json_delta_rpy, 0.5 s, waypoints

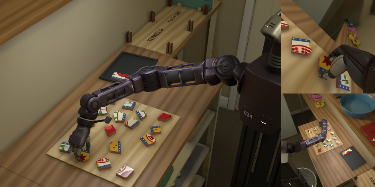R 555 -446 26, 0 0 -100, 95 31 0, 31, tips 13 8 105, 13 66 106, 5 37 62, -8 34 56, -18 33 50. Base. Camera 1179 465 1138, -57 -56 -60, -70 71 1

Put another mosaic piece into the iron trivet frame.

{"arm": {"position": {"x": -0.5, "y": 0.2, "z": 8.9}, "grip": 0.18, "thumb": {"thumb_x": 0.8, "thumb_y": 14.7, "thumb_z": -1.4}, "index": {"index_x": 1.1, "index_y": -13.7, "index_z": -1.7}, "middle": {"middle_x": 0.0, "middle_y": 0.1, "middle_z": -5.2}, "ring": {"ring_x": 0.0, "ring_y": 0.0, "ring_z": -4.3}, "little": {"little_x": 1.1, "little_y": 1.0, "little_z": -3.5}}, "base": {"forward": 0.1, "left": 0.0, "turn_left": 0.0}}
